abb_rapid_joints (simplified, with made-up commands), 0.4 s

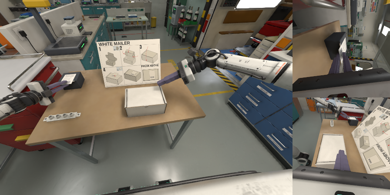R joints 86 52 -96 80 -39 53 -74, 563 -141 147, 15 80 -58, 98 -18 0, 0. L joints 59 56 -78 52 2 23 -8, 721 455 78, 90 -31 -30, 32 2 95, 12. Torso joints 339. Base. Head -7 48. Camera 148 -10 506, 66 -9 -74, -13 -99 0
T_ROB_R: MoveAbsJ [85.6,51.9,-95.6,80.5,-38.5,52.9,-73.5], v10, fine, tool0;
T_ROB_R: g_MoveTo 0.0;
T_ROB_L: MoveAbsJ [58.9,56.3,-78.3,51.8,2.1,23.0,-8.0], v10, fine, tool0;
T_ROB_L: g_MoveTo 12.3;
Set_torso [338.5];
Set_base [0.0,0.0,0.0];
Set_head [-7.4,48.1];

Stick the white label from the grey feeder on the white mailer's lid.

T_ROB_R: MoveAbsJ [85.6,51.7,-95.6,80.2,-38.5,53.0,-73.5], v10, fine, tool0;
T_ROB_R: g_MoveTo 2.5;
T_ROB_L: MoveAbsJ [58.9,56.0,-78.3,51.3,2.0,23.3,-8.0], v10, fine, tool0;
T_ROB_L: g_MoveTo 3.8;
Set_base [0.2,0.0,0.0];
Set_head [-7.3,48.0];
